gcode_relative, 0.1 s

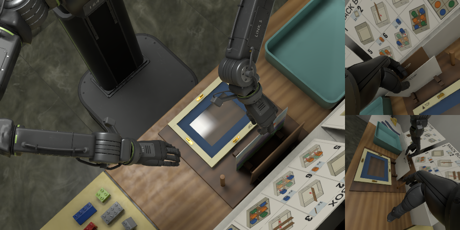R 498 -209 218, 0 0 -100, 57 82 0, 81, tips 13 -10 103, 18 89 104, 3 90 105, -11 90 102, -24 88 86. L 618 41 189, -2 -1 -100, -100 0 2, 14, tips 13 -26 104, 20 -52 105, 6 -53 105, -8 -34 54, -18 -33 49. Base. Camera 860 -317 1457, -31 16 -94, 68 73 -10

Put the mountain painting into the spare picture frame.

T2 G91 G1 X3.1 Y0.3 Z-0.5 A0.1 B-0.1 C0.0 S10.6
T2 M100 (middle) 0.0 1.4 0.7
